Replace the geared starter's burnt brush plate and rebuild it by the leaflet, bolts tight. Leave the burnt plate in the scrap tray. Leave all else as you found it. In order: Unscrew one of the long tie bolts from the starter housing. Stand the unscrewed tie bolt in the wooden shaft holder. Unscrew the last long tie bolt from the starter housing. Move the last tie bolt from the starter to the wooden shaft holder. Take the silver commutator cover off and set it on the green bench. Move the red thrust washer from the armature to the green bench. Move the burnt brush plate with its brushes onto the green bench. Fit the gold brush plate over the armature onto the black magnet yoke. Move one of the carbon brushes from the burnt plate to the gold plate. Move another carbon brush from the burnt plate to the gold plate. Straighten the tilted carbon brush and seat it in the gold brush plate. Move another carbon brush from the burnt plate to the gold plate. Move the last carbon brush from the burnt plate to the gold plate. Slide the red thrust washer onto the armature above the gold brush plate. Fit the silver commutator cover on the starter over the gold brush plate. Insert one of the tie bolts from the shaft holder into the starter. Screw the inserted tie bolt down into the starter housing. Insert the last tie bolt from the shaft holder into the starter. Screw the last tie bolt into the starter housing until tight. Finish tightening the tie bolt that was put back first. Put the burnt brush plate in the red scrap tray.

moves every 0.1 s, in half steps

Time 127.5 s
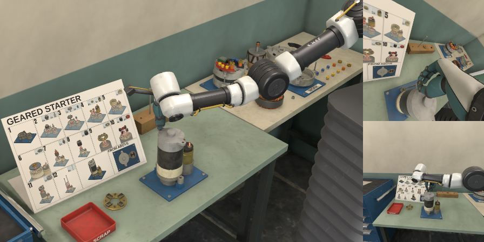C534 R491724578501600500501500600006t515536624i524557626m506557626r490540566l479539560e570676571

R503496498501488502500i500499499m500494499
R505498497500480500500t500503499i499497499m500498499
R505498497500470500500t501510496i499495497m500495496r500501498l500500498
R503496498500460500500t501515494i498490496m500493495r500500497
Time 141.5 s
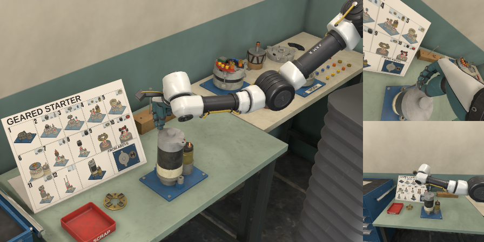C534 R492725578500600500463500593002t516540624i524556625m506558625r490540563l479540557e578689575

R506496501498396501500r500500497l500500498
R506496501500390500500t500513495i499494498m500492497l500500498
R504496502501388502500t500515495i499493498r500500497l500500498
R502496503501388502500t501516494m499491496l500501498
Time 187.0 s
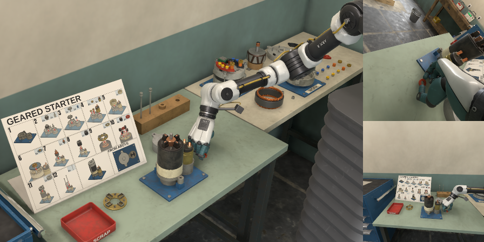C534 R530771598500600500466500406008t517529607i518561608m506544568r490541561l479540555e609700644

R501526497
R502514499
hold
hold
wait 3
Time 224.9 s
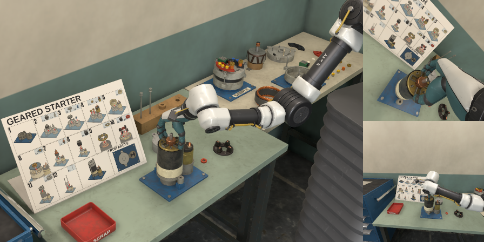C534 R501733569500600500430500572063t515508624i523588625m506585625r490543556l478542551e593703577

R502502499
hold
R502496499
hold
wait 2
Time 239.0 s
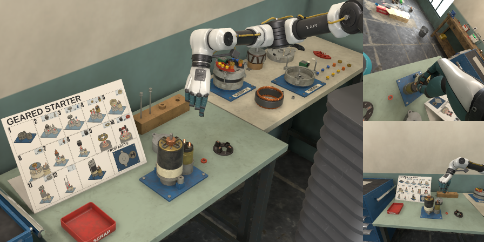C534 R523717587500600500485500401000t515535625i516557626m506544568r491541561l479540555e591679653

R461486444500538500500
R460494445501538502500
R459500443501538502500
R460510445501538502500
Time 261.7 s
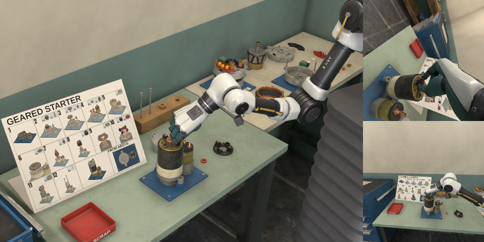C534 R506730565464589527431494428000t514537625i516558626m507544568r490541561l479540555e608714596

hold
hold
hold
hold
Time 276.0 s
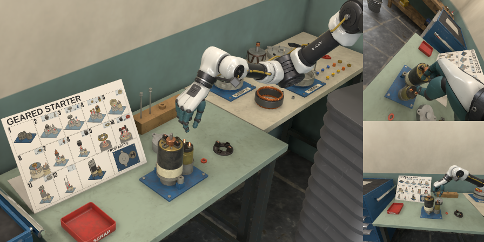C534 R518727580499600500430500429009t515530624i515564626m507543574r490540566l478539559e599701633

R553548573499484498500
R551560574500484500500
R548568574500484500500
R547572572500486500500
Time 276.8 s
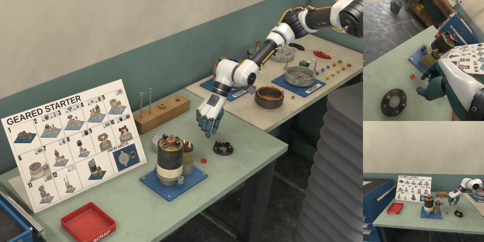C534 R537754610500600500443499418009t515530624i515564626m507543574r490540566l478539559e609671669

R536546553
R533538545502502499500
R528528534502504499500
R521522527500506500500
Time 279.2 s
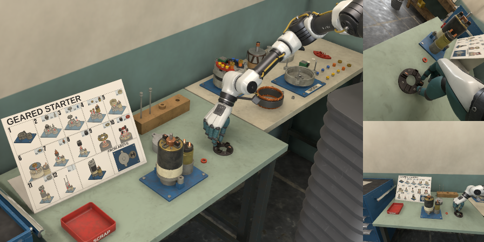C534 R543769620500600500441500419009t515530624i515564626m507543574r490540566l478539559e617677668

hold
hold
hold
Rt500505500i501494500
hold
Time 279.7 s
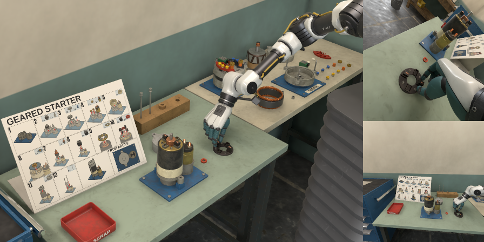C534 R543769620500600500441500419006t515532624i516562626m507543574r490540566l478539559e618677668

Ri501493500
Rt500504500i501493500
Rt499504500i500494500
Rt500501500i500497499
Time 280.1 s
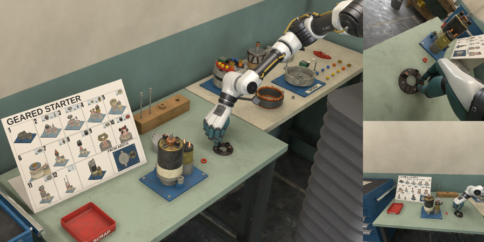C534 R543769620500600500441500419000t515535625i516557627m506543574r490540566l478539559e618677668

Rt500504498i500494497m500500499r500500499l501500499
Ri501494497m500500497r500500497l501501498
Rt501507498i501493498l501500497
Rm500500497r500500497
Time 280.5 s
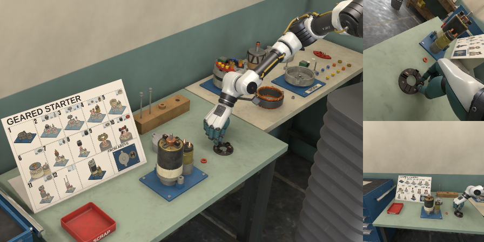C534 R543769620500600500441500419000t515535624i516556626m507543572r490540563l479539557e618677668

Rm500500497r500501498l500500498
hold
hold
R501484497
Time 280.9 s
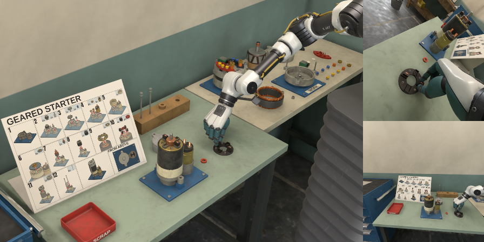C534 R543769620500600500441500419000t515535624i516556626m507543569r490541562l479540556e618677668

R498474497
R491470494500506500500
R480476489500516500500
R466474482500522500500
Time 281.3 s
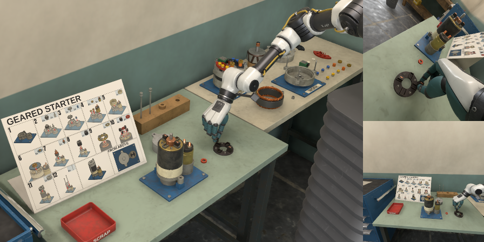C534 R541764619500600500436500423000t515535624i516556626m507543569r490541562l479540556e616673670

R451470475500524500500
R435460469500528500500
R426450466502532499500
R426438466502536499500
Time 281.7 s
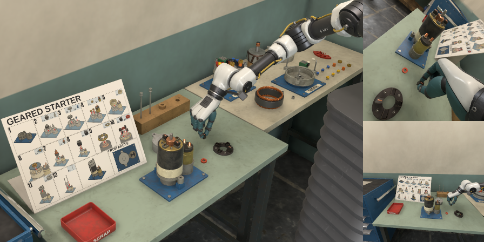C534 R527756613501600500422501438000t515535624i516556626m507543569r490541562l479540556e614681664

R429432467501538502500
R437428468501538502500
R446428467500538500500
R454430468500538500500
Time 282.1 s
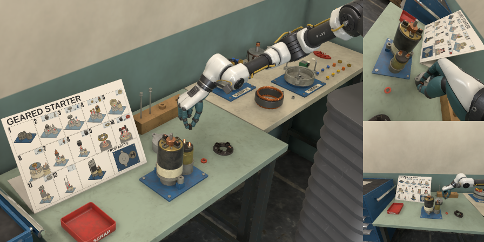C534 R515742607501600500408501461000t515535624i516556626m507543569r490541562l479540556e608688656

R460432470501538502500
R467434469501538502500
R473440468500536500500
R479444466500536500500
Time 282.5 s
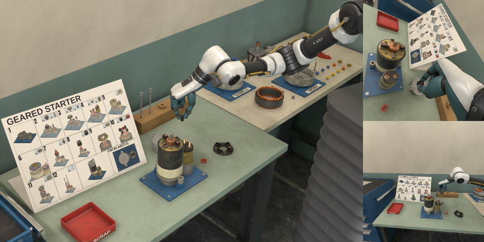C534 R508730601500600500401500487000t515535624i516556626m507543569r490541562l479540556e603696644

R483450465502538499500
R487456463502538499500
R490464461503538501500
R493470458501538502500
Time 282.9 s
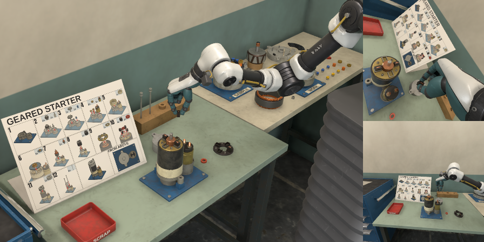C534 R505722594500600500401500514000t515535624i516556626m507543569r490541562l479540556e597704624

R497476456500538500500
R498484455500536500500
R500490451502538499500
R502500450502538499500
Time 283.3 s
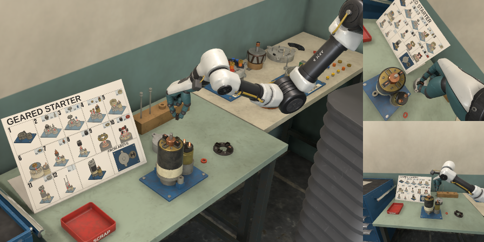C534 R505719585501600500408501540000t515535624i516556626m507543569r490541562l479540556e595707603

R501506448502538499500
R500512451501536502500
R501516456501534502500
R503520469501528502500
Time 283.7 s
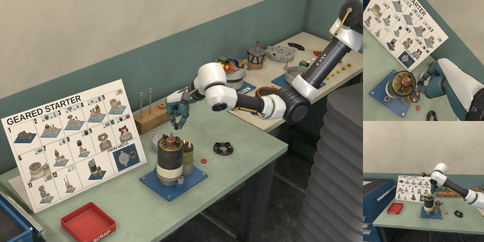C534 R505723575500600500421500561000t515535624i516556626m507543569r490541562l479540556e594706585

R504522481500520500500
R502522492500510500500
R503520498500504500500
R503512501
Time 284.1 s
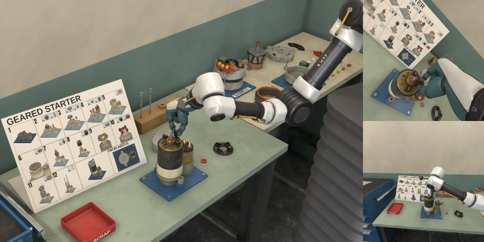C534 R505728574501600500425500567000t515535624i516556626m507543569r490541562l479540556e595706582

hold
hold
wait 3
R504496502
hold
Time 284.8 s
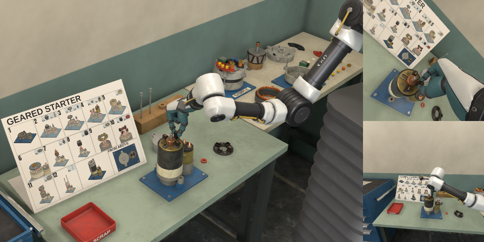C534 R505728574500600500425500566000t515535624i516556626m507543569r490541562l479540556e595706582

hold
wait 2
R502498499500504500500
R502500499500506500500
R502500499500506500500
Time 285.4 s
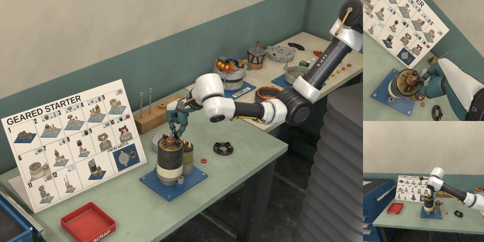C534 R504728574501600500427500568000t515535624i516556626m507543569r490541562l479540556e595706582

R502502499500504500500
R503504501
R504504499
R504504499
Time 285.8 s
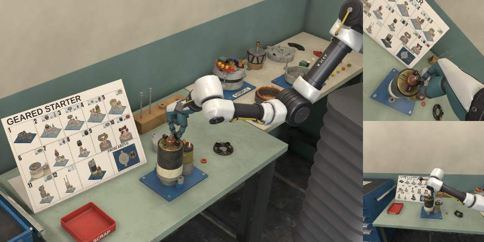C534 R504730574501600500428500569000t515535624i516556626m507543569r490541562l479540556e595706582

R504502499
R504504502
R503506501
R503504501
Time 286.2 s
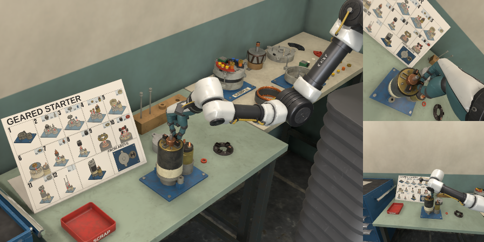C534 R505731574501600500428500569000t515535624i516556626m507543569r490541562l479540556e595706582

hold
hold
Rt501505499i501495499m500500499r500500499
Rt500502500i500498500m500500499
Rt500499500i500501500m500500501r500500501
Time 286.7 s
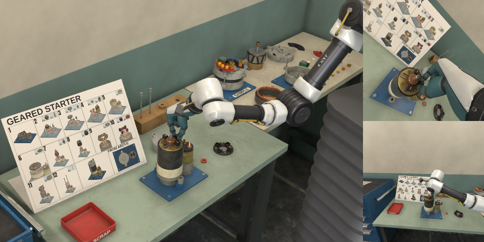C534 R505731575501600500428500569000t515535625i516556626m507543568r490541561l479540556e596706582

Rt500497500i500503500m500500501r500500501
Rt500495499i499505499
Rt500492500i499510499m500500502r500500502l500500502
Rt500496500i499507499
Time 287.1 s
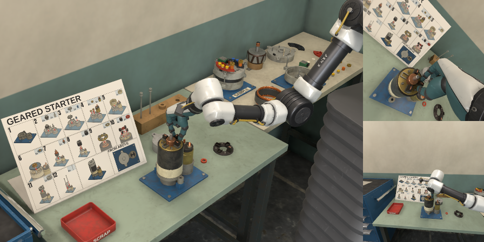C534 R505732575501600500428500569007t515530624i515561626m507543570r490541562l479540556e596706582

Rt500499500i500504500m500500502r500500502l500499502
Rm500500502r500500502l500500502
R503490498m500500502
R503484498t500501500m500500502r500500502
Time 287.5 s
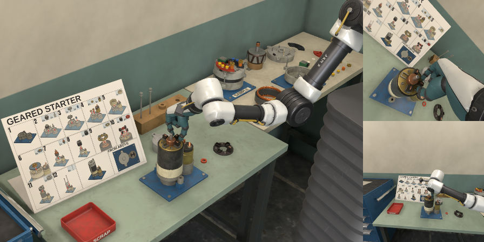C534 R505731575501600500428500569011t515529624i515565626m507543572r490541565l478539559e596706582

R503476501499496503500l501500501
R503472508501492502500
R506474523500482500500
R506476537500474500500
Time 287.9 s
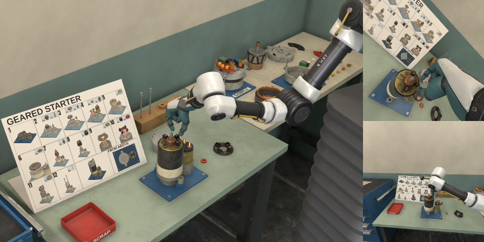C534 R505727576500600500424500565010t515529624i515565626m507543574r490541566l479539560e595706584

R507482553500466500500
R509486562500464500500
R511492563500462500500
R512498557500462500500
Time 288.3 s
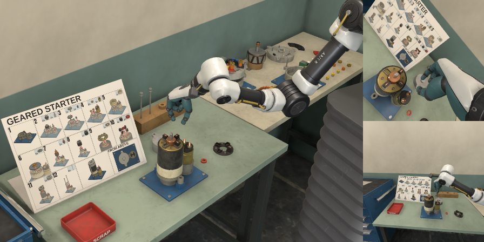C534 R506725588500600500410500544010t515529624i515565626m507543574r490541566l479539560e597709603

R514506549500460500500
R517514542500462500500
R522520539500462500500
R525526533498462501500
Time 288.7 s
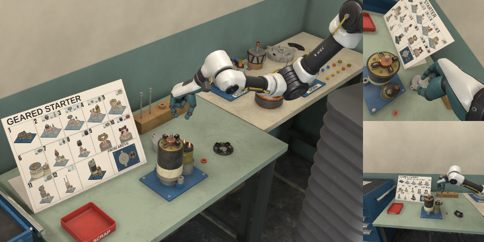C534 R509728597500600501402500518010t515529624i515565626m507543574r490541566l479539560e602706626

R528532527498462501500
R532536522500462500500
R539538517500462500500
R545542515500462500500
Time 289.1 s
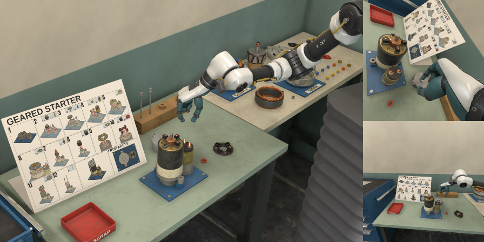C534 R515735603500600501400500491010t515529624i515565626m507543574r490541566l479539560e609698645

R549542515500462500500
R551544514500462500500
R557546512500462500500
R562546513499462498500
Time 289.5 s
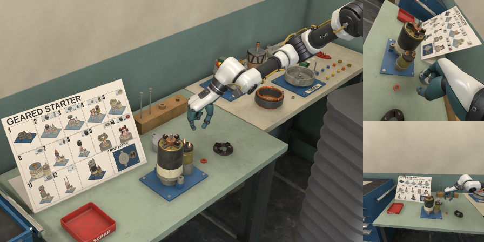C534 R526745606500600501406500465010t515529624i515565626m507543574r490541566l479539560e615688659

R568546514499462498500
R568544514498462501500
R571542515500462500500
R571538515500464500500
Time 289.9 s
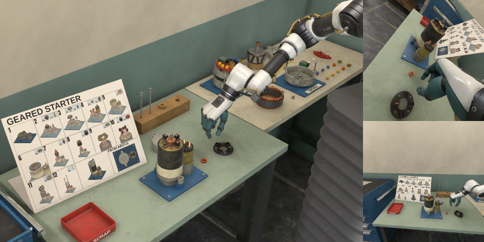C534 R540754609500600500420500441010t515529624i515565626m507543574r490541566l479539560e620678668

R565534513500466500500
R557528512500468500500
R543522509500472500500
R532516507500474500500
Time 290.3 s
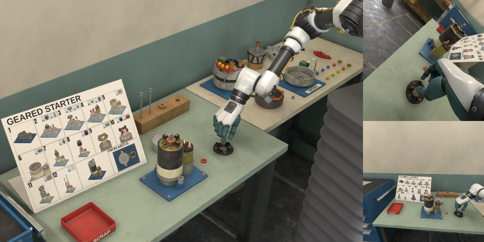C534 R552761612499600500435500424010t515529624i515565626m507543574r490541566l479539560e621671672

R517516503
R507518500501494497500
R502512496
hold
